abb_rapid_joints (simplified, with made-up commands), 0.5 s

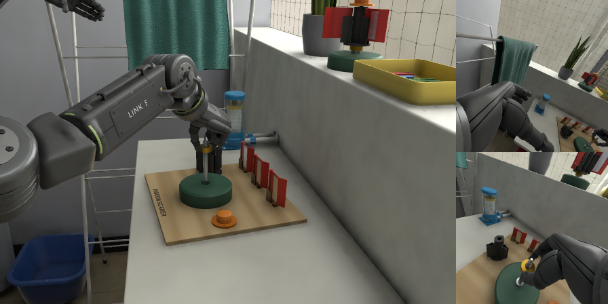R joints 49 41 -46 94 55 -63 43, 605 -157 974, -2 38 -93, 100 6 0, 11, tips 13 23 104, 13 56 105, 5 38 53, -8 35 47, -18 35 43. L joints -11 71 40 138 80 -62 91, 431 266 1208, 36 -78 -51, -90 -44 5, 81, tips 13 10 103, 18 -89 104, 3 -89 105, -11 -90 102, -24 -88 86. Torso joints 757. Base. Camera 354 -866 1257, 36 86 -37, 92 -38 1
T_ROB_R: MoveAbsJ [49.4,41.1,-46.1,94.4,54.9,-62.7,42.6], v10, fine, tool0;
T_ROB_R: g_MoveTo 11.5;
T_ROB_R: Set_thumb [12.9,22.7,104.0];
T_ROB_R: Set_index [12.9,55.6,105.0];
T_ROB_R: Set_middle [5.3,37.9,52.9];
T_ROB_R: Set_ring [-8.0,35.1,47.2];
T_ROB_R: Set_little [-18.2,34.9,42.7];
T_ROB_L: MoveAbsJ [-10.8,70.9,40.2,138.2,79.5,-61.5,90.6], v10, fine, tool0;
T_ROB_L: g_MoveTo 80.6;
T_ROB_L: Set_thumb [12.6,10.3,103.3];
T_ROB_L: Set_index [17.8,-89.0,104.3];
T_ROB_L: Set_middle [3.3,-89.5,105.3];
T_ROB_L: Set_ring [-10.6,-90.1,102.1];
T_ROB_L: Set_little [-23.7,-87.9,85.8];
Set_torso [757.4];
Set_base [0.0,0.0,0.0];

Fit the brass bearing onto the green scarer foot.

T_ROB_R: MoveAbsJ [48.0,40.8,-46.4,93.5,54.1,-60.9,42.1], v30, fine, tool0;
T_ROB_R: g_MoveTo 0.0;
T_ROB_R: Set_thumb [13.8,35.5,100.4];
T_ROB_R: Set_index [14.7,43.2,101.3];
T_ROB_R: Set_ring [-8.1,34.5,47.6];
T_ROB_R: Set_little [-17.7,34.1,43.5];
Set_base [0.0,-0.1,0.0];
